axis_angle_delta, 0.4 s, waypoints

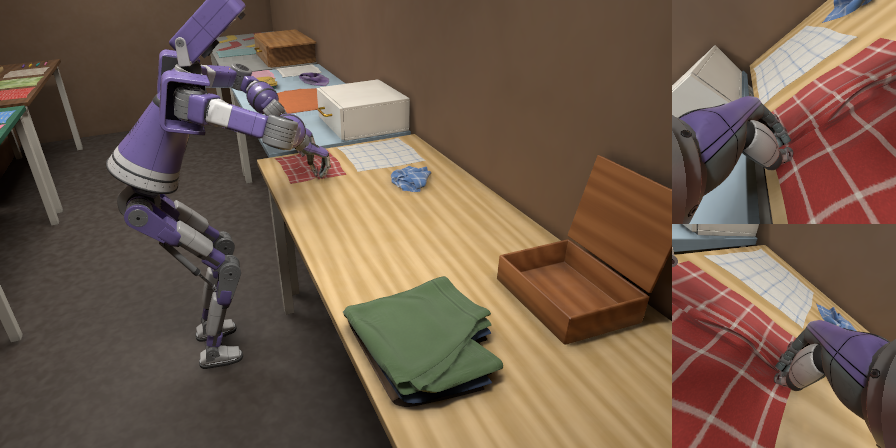R 496 -101 15, 0 0 -100, 100 0 0, 2, tips 15 37 125, 21 55 126, 4 54 126, -13 48 122. L 497 119 13, 1 0 -100, -100 0 -1, 6, tips 16 -38 122, 21 -59 124, 4 -61 124, -13 -58 121. Base. Camera 44 -1892 820, 24 84 -49, 95 -30 -5

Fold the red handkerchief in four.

right position: -0.1 -0.1 -0.3; rotation: -0.35 0.92 -0.14 0.2; gripper: 0.0; thumb: 0.1 1.1 -0.2; index: -0.1 -0.9 -0.2; middle: 0.0 -0.6 -0.1; ring: 0.0 0.0 0.0
left position: -0.1 0.0 -0.2; rotation: 0.40 0.92 -0.04 0.3; gripper: 0.2; thumb: 0.0 -0.3 0.0; index: 0.0 0.2 0.0; middle: 0.0 0.2 0.0; ring: 0.0 0.1 0.0
